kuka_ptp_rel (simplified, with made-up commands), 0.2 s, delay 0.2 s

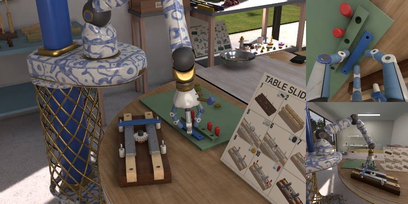R joints 5 53 -21 101 42 33 69, 507 -153 795, 4 7 -100, -55 -83 -8, 44, tips 0 -30 147, 26 15 146, -26 15 147. Torso joints 570. Base. Camera 937 -1206 1426, -43 80 -42, 89 45 -4

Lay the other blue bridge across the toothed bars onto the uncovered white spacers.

PTP_REL {A1 0.35, A2 -0.20, A3 0.23, A4 0.68, A5 0.17, A6 -0.50, A7 -0.59}
GRIP(45.2)
